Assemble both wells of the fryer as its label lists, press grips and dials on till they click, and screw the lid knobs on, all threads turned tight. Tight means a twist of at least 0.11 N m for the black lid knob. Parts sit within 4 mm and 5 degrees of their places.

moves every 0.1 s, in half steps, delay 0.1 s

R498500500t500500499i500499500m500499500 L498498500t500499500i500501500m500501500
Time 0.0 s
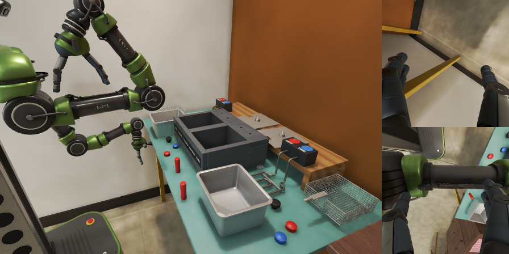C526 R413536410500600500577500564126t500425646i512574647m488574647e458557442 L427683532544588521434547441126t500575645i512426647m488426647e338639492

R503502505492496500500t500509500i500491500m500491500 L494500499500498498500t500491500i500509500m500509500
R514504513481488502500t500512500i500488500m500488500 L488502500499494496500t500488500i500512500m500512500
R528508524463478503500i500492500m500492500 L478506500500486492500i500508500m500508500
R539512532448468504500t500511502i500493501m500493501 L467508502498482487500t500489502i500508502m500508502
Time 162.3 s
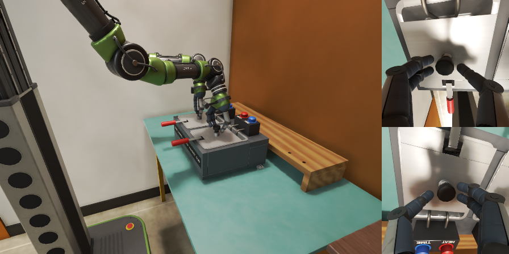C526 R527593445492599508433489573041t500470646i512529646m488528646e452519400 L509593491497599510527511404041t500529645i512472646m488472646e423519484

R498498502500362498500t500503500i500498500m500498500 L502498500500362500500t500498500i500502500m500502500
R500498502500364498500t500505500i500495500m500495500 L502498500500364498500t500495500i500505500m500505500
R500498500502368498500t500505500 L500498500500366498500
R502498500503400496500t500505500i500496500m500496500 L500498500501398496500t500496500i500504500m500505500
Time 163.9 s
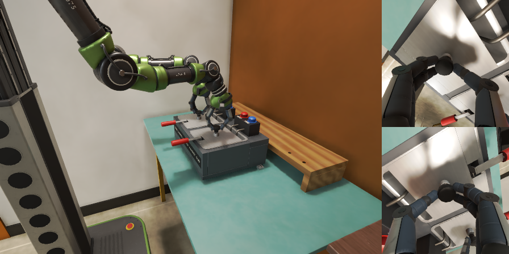C526 R527593445489599502401488511024t500480645i512521646m488521646e447523394 L509593491491599507583512446023t500520644i512480646m488480646e415523482

R498498498498640500500t500520492i500484494m500483494 L496498497498640500500
R498498498498640500500 L496498499498640500500
R496498497500640500500 L496498499498638500500
R496498499500638500500 L498498500500638500500
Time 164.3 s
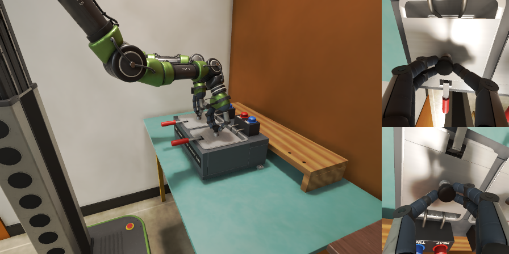C526 R527593444493599508433489574023t500480645i512521646m488521646e453519401 L509593491497599511526511404023t500520644i512480646m488480646e424518485

R496498499500638500500 L496498499500638500500
R496498499500638502500 L496498501500640500500
R494498499500640502500 L496498501500638502500
R494498499502640502500 L495498503502638502500
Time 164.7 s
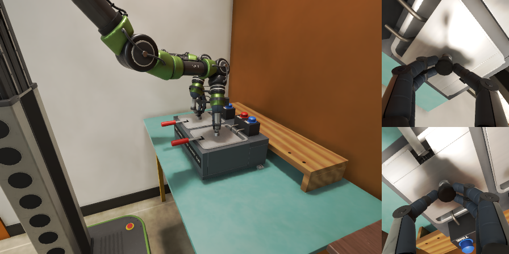C526 R526593444503599511519489598023t500480645i512520646m488521646e461512406 L509593491508599508439511421023t500520644i512480646m488480646e433512485

R494498501502640502500 L496498501502638502500
R496498501502638502500 L496498501502640500500
R496498501502638502500 L498498502500640500500
R496498501502638500500 L498498502500640500500
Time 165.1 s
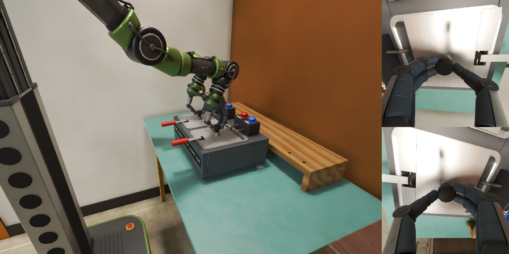C526 R526593445509599506579489560023t500480645i512521646m488521646e467509405 L509593492511599502402511481023t500520644i512480646m488480646e438508482

R496498501502640500500 L498498502502638500500
R498500502502640500500 L500498502502638500500
R498498502502640500500 L500498500502638500500
R498498502502640500500 L500498500502640500500
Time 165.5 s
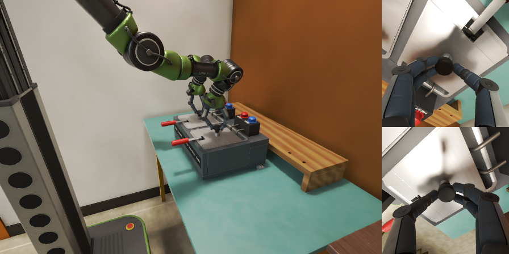C526 R526593445511599497598489483023t500480645i512520646m488521646e465512400 L509593492508599493420511559023t500520644i512480646m488480646e434512479

R500500502502640500500 L500500500500640498500
R500500502502640498500 L500500500500640498500
R500500500502638498500 L500498498500638498500
R500500500500638498500 L498498498500638498500
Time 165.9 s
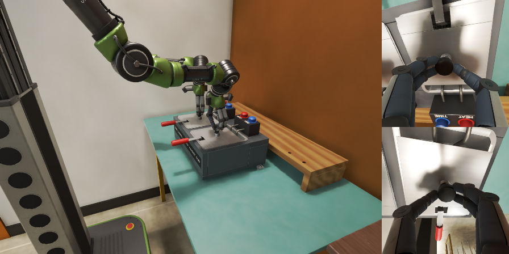C526 R526593445504599490544489411023t500480645i512520646m488521646e457519394 L510593492499599489500511599023t500520644i512480646m488480646e425518477

R500500500500638498500 L500500498500638498500
R502500500500638498500 L500500498500638498500
R502500500501636496500t500518493m500484494 L501500496498634498500t500482493i500515495m500516494
R502498500501604496500t500509497i500492498m500492498 L500498498499602496500t500491497i500507498m500508498
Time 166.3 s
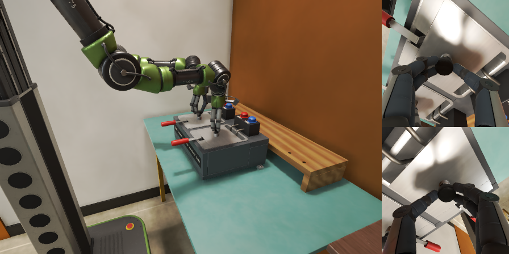C526 R526593445496599489475488404023t500480645i512520646m488521646e449523391 L510593492491599492566511574023t500520644i512480646m488480646e416523477

R500498500501554496500t500499500i500501500m500500501 L500498498499554496500t500501500i500499500m500500501
R500498500500504498500t500498500i500502500m500502500 L500498500500506498500t500502500i500499500m500498500
R500500502500470498500t500497500i500503500m500503500 L500500502500472500500t500502500i500497500m500497500
R498500502500436500500t500497500i500503500m500504499 L498500502500436500500t500503500i500497500m500497499
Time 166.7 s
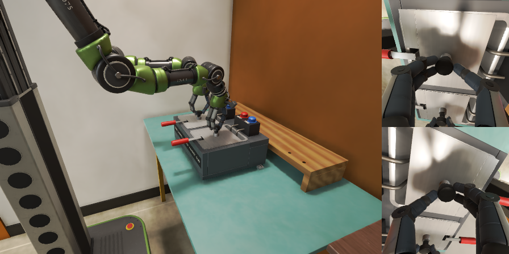C526 R527593445492599493429489430027t500478645i512522646m488522647e446524391 L510593492490599497595510531027t500522645i512478646m488478647e413524478

R496500501500404500500t500494500i500506500m500506500 L496500501500402500500t500506500i500494500m500494500
R496498499500378500500 L496498501500378500500t500505501
R496498501500366498500t500496500i500503500m500503500 L498498502500366500500t500504501
R496498501502362498500 L498498502502362498500
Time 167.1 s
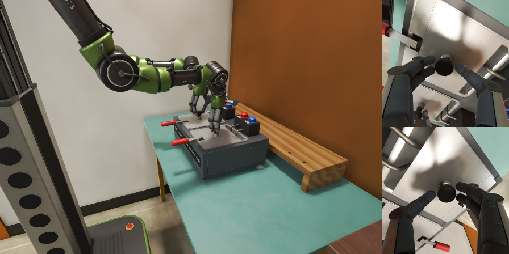C526 R526594445495599490462488408036t500474645i512527646m488527646e449523391 L509594492491599493575511565035t500526645i512474646m488474646e416523477

R496498501502362500500 L496498501502360498500
R496496499502362500500 L496498501502362500500t500501500
R496496499500362500500 L496498501502362500500
R496498497500360500500 L496498499500362500500
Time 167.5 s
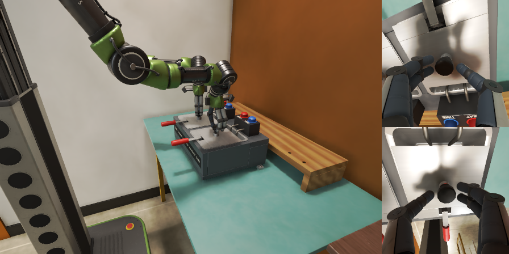C526 R526594445506599490550489414040t500471645i512528646m488529646e457519394 L509594492501599489494511599040t500529646i512472646m488472647e425518477

R494498497500360502500 L494496499502362500500
R494498497500362502500 L494496499500362502500
R494496497500362502500 L494496497500362502500
R496496497500362500500 L496498497500362502500
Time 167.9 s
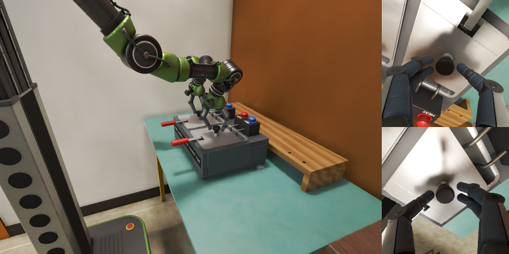C526 R526594445511599498597489479040t500471645i512528646m488529646e465512400 L509594492508599493423511563041t500530646i512472646m488472647e434512478

R496496497498362500500 L496498497500362502500
R499496496498362500500 L496496497500362500500
R499498496498362502500 L496496497500362500500
R499498496498362502500 L494498497500362500500
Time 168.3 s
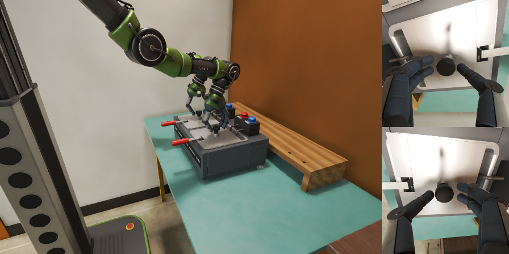C526 R526594444510599506587488548040t500471645i512528646m488529646e466509405 L509594491510599500401510496041t500530646i512472646m488472647e439508482

R498498498498362500500 L496498497498360500500
R498498498500362500500 L498498498498360500500
R500498498500362500500 L498498498498360500500
R500498498500362500500 L501498496498362500500
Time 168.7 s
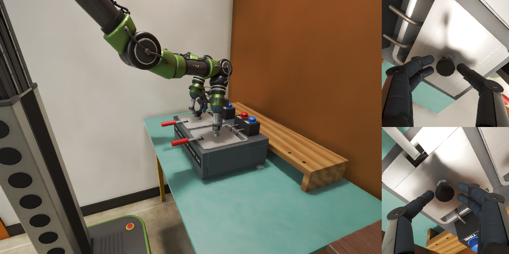C526 R527594444501599511513489598040t500471645i512528646m488529646e461512405 L509594491506599509444511418041t500530646i512472646m488472647e433512485

R500498498498362498500 L500498498500362500500
R500498500498362498500 L500498498500362500500
R500498500500362498500 L500498498500362500500
R500498502500362498500 L500498500498362498500
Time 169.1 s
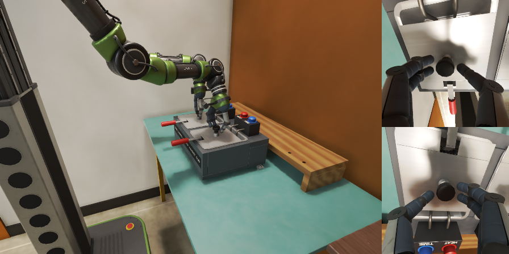C526 R527594445492599509436489576040t500471645i512528646m488529646e453519401 L510594491497599511523511403041t500530646i512472646m488472647e424518485

R500498500500362498500i500499500 L500498500500362498500t500499500m500501500
R500498502500362498500t500504500i500495500m500495500 L500498500500364498500t500495500i500505500m500505500
R500498502500366498500 L500498500500366498500
R500498502500392498500i500495500 L502498500501392496500t500495500m500505500
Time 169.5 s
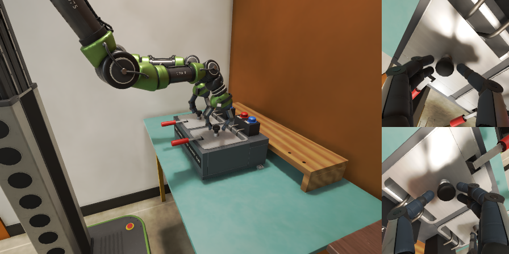C526 R527594445488599500401488505039t500472645i512527646m488528646e447523394 L510594492490599505587511452038t500528646i512473646m488473647e415523482

R500498500500434498500t500504500i500495500m500495500 L500498498501434496500t500495500i500505500m500505500
R500498498i500499500m500495500 L500498498500472498500t500495500m500505500
Rt500504501i500501500 Lt500495500i500504500m500501500
Rt500504501m500495500 Lt500499500i500500501m500502500
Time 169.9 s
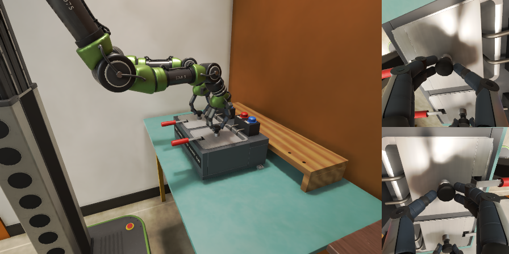C526 R527593445490599495410489459029t500476645i512523647m488522646e446524392 L510593492490600501599510497028t500523646i512478646m488477647e413524480

Rt500503499i500496499m500497499 Lt500492497i500506498m500508497
R498500498500512500500t500508497i500491498m500493498 L496500499500512500500t500484494i500512496m500515495
R496500497500534500500t500513494i500487496m500488496 L496500499500534500500t500479490i500517493m500519493
R496500497500566500500 L496498499500566500500t500480491i500516494
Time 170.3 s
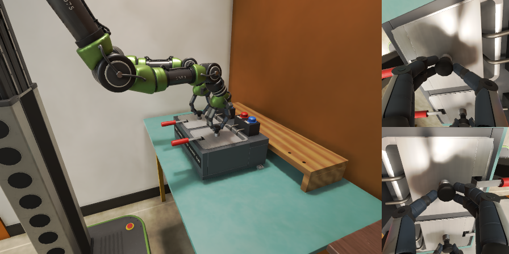C526 R527593445490599495410489459026t500478645i512522646m488520647e446524392 L510594492490600501599510497025t500521645i512480646m488478647e413524480

R496500497500600500500t500514495i500488497m500488496 L496498497500600502500
R499498496500624500500 L496498497500624500500
R501498496500636498500t500516494i500487496m500487495 L496498497498636500500
R500498498498638498500t500518493i500486496m500485495 L498498498498638498500
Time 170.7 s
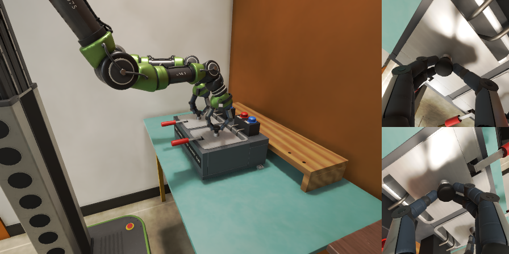C526 R527594445488599501401488508024t500479644i512521646m488519646e447523394 L510594491490599506585511449023t500520644i512480646m488478646e415523482

R498498498498638498500t500520492i500484495m500483494 L498498498498638500500
R498498498500638500500m500484494 L496498497498638500500
R496498497500640500500 L496498497500640500500
R496498497500640500500 L496498499500640500500
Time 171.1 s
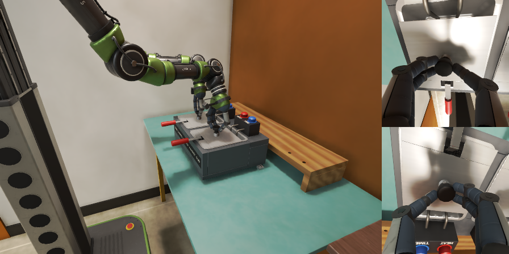C526 R527594444493599509438489578023t500479644i512521646m488519646e453519401 L509594491498599510521511403023t500520644i512480646m488478646e424518485

R496498497500638502500 L494498499500640500500
R494498497500638502500 L494498499500638502500
R494498499500638502500 L494498501500638502500
R494498499500640502500 L494498501502638502500
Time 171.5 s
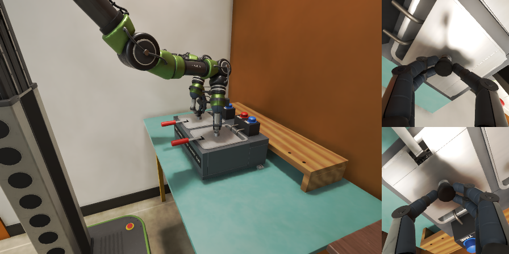C526 R527594444503599511526489596023t500479644i512521646m488519646e461512405 L509594491508599507434511426023t500520644i512480646m488478646e433512485

R494498499500640502500 L494498501502640500500
R494498501502640500500 L495498503502640500500
R494498501502638500500 L495498503502640500500
R496498501502638500500 L497498504502638500500
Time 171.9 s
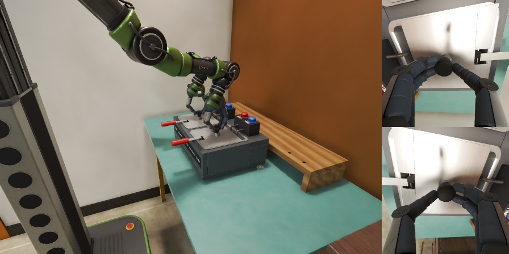C526 R526594444510599505588489546023t500479644i512521646m488519646e467509405 L509594491511599499401511498023t500520644i512480646m488478646e438508482

R496498501502638502500 L497498504502638500500
R495500503502640500500 L499498504502640500500
R497500504502640500500 L499498504502640498500
R497498504502640500500 L499498504502640498500
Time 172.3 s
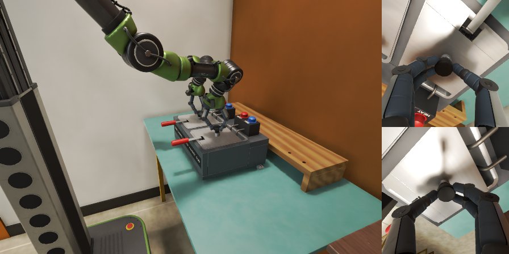C526 R526594445511599496594488466023t500479644i512521646m488519646e465512400 L509594492507599491431511572023t500520644i512480646m488478646e435512479

R498498502502640500500 L499498504502640498500
R500500502502640498500 L500498502502640498500
R500500502502640498500 L502498500502638498500
R502500502500638498500 L502498500500638498500
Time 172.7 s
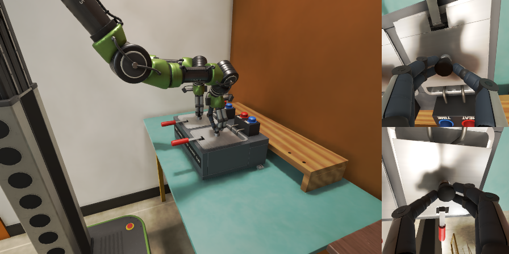C526 R526594445504599489538489408023t500479644i512521646m488519646e457519394 L509594492498599489507511599023t500520644i512480646m488478646e425518477

R502500500500638498500 L502498498500638498500
R502500500500638498500 L502498498500638498500
R502500500501636496500 L502498498501636496500
R502498500501612496500t500511496i500491497m500491497 L502498498499612496500t500489496i500509497m500510497
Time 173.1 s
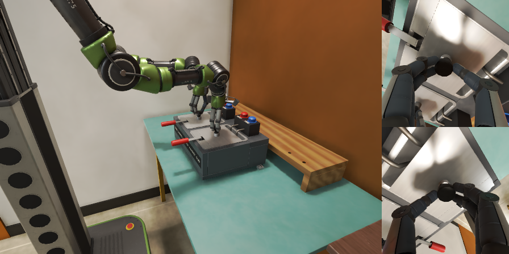C526 R526594445494599489458488410023t500479644i512521646m488519646e449523391 L509594492490599494577512562023t500520644i512480646m488478646e416523477

R500498500501564496500t500501500i500499500m500499500 L502498498499564496500t500499500i500501500m500501500
R500498500500514498500t500499500i500501500m500501500 L500498500498514498500t500501500i500499500m500499500
R500500500500476498500t500498500i500502500m500502500 L500498500500476498500t500502500i500498500m500498500
R498500500500444500500t500497500i500503500m500503500 L498500502500444500500t500503500i500497500m500497500
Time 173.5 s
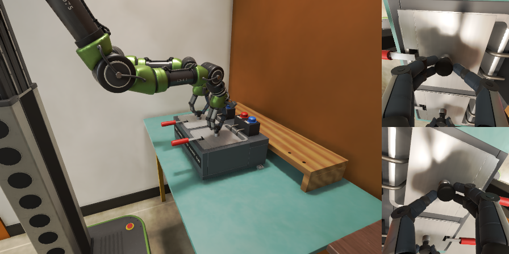C526 R527594445492599492429489431026t500478645i512522647m488520647e446524391 L510594492490599497595510530026t500521645i512479646m488477647e413524479

R496500499500410500500t500494500i500505500m500507500 L496500501500410500500t500506500i500494500m500495500
R496498499500382500500i500505500m500508500 L496498501500382500500t500507500i500493500
R496498501502366500500m500506500 L496498501500368500500i500496500
R496498501502362500500t500498501m500502500 L498498500500362500500i500498500
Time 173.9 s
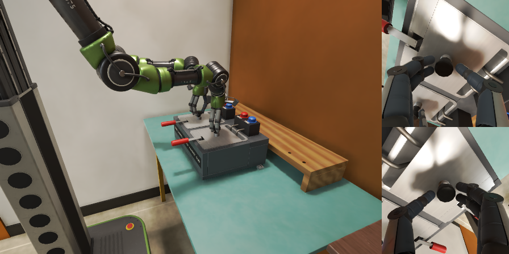C526 R526594445496599489466488407037t500473645i512527647m488526647e449523391 L509594492492599493572511569037t500527645i512474646m488472647e416523478

R498496502502362500500 L498496502500360500500t500501501
R496496499502362500500 L496496499502360500500
R496496499502360500500 L496496499502362500500
R496498497502360502500 L494498499502362500500
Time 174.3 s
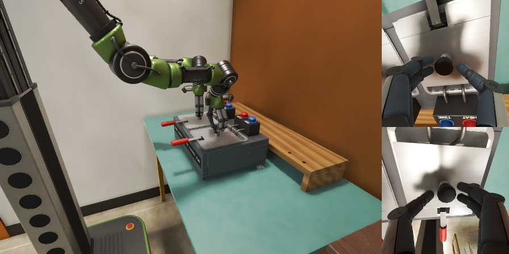C526 R526594445506599490555489417041t500471646i512529647m488528647e457519394 L509594492501599489487511599041t500530646i512472646m488471647e424519477

R496498497500362502500 L494498499500362500500
R494496497500362502500 L494498499500362500500
R494496497500362502500 L494496497500362500500
R497496495500362502500 L494496497500362502500
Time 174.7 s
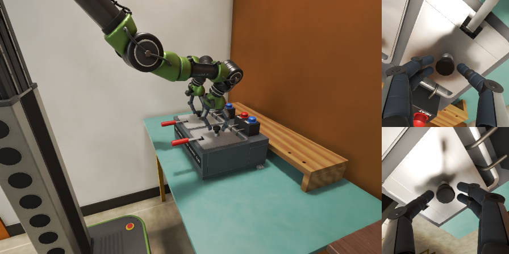C526 R526594445511599498598489485041t500471646i512529647m488528647e465512400 L509594492510599494419512558041t500530646i512472646m488471647e434512478

R497498495500362500500 L494496497500362502500
R496498497500362500500 L496498497500362502500
R498498498498362500500 L496498497500362500500
R498496498498362500500 L499498496500362500500
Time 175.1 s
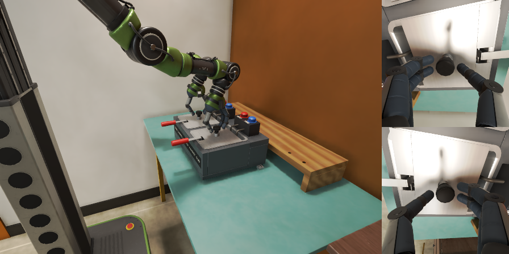C526 R526594444509599507578489562041t500471646i512529647m488528647e467509405 L509594491511599503403511480041t500530646i512472646m488471647e438509482

R499496496498362500500 L498496498500360500500
R498498498498362500500 L498498498498360500500
R500498498498360500500 L498498498498360500500
R500498498498360500500 L499498496498362500500
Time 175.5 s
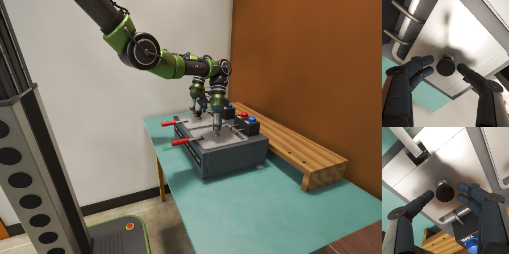C526 R527594444502599511518489598041t500471646i512529647m488528647e461512406 L509594491506599510441512420041t500530646i512472646m488471647e434512485

R500498498500362500500 L500498498498362500500
R500498498500362498500 L500498498500362500500
R500498500500362498500 L500498498500362500500
R500498500500362498500 L500498500500362498500
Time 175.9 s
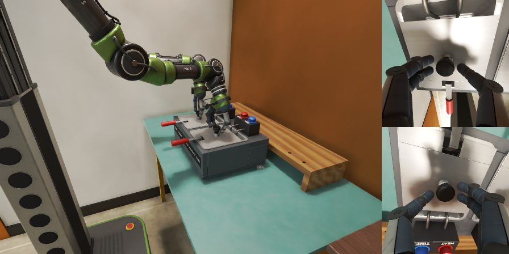C526 R527594444492599508432489572041t500471646i512529647m488528647e453518401 L510594491496599511529511405041t500530646i512472646m488471647e424518485

R500498502500362498500 L500498500500362498500
R500498502500362498500t500506500i500495500m500495500 L500498500500362498500t500494500i500505500m500506500
R500498502500364498500 L500498500500366498500
R500498500500384498500t500506500i500495500m500495500 L502498500500384498500t500494500
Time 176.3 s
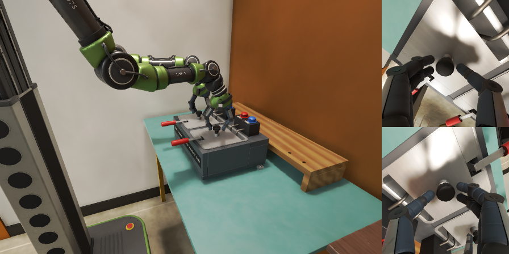C526 R527594445488599500401488498036t500473646i512527647m488526647e447523395 L509594492489599505590512457036t500527646i512474646m488474647e416523482

R500498500501426496500t500506500i500495500m500495500 L502498500501426496500t500494500i500504500m500506500
Rt500506500i500495500m500495500 L500498500500464498500t500494500i500504500m500506500
R498498500500490498500t500506500i500499500m500495500 Lt500494500i500504501m500501500
Rt500506497i500494498m500496498 Lt500498499i500499500m500502499
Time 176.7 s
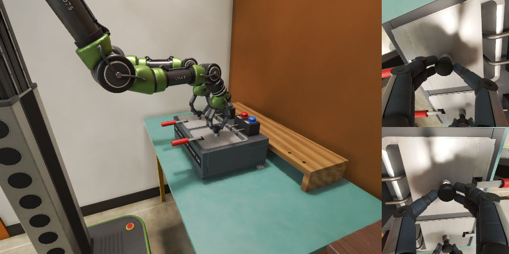C526 R527594445491599496410490458026t500479646i512523647m488522647e445524392 L510594492489599500599511498027t500522646i512478647m488477648e413524480

Rt500514494i500488496m500490496 Lt500492496i500505498m500508497
R498500498t500521490i500482494m500484494 Lt500484493i500511496m500515495
Lt500478490i500517494m500520493
Ri500482494m500484495 Lt500479491i500516495
L496498497i500515495
